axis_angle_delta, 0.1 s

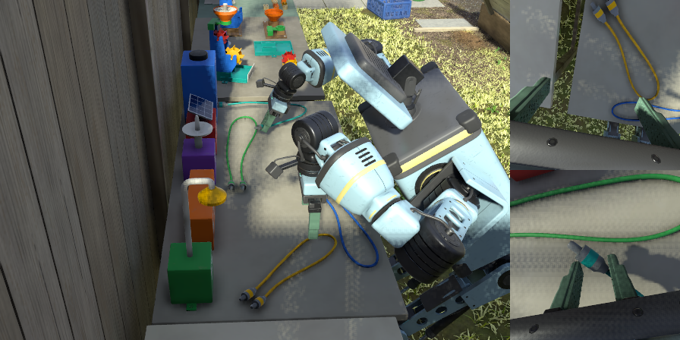R 487 -452 855, 43 0 -90, 0 -100 0, 33. L 430 336 1055, 0 0 -100, 0 -100 0, 110. Base. Camera 582 1313 1802, -3 -84 -54, -100 4 0

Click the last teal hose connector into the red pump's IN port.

right position: -1.1 0.2 -1.1; rotation: -0.67 0.72 -0.18 0.1; gripper: 3.3
left position: 0.0 0.0 0.0
base: 0.0 0.0 0.0
